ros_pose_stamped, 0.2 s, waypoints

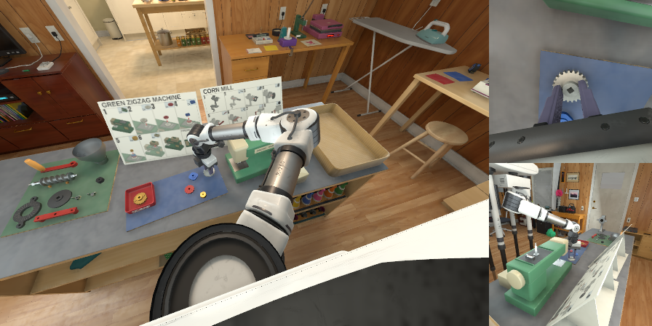R 712 17 29, 0 1 -100, -87 -49 -1, 26. Base. Camera 241 -21 671, 57 -17 -80, -29 -96 0
pose: {position: {x: 0.7120, y: 0.0168, z: 0.0294}, orientation: {x: -0.862, y: 0.507, z: 0.000, w: 0.003}}
gripper: {position: 0.0261}
base: {forward: 0.0000, left: 0.0000, turn_left: 0.000}

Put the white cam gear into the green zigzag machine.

pose: {position: {x: 0.7120, y: 0.0168, z: 0.0334}, orientation: {x: -0.864, y: 0.503, z: 0.000, w: 0.004}}
gripper: {position: 0.0003}
base: {forward: 0.0000, left: 0.0004, turn_left: 0.000}
